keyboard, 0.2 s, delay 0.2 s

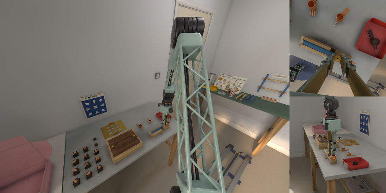R 201 720 735, 0 100 -1, 65 0 76, 23. Camera 801, 0 48 88, 100 0 0

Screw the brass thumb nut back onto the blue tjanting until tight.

> r1 e18 z15
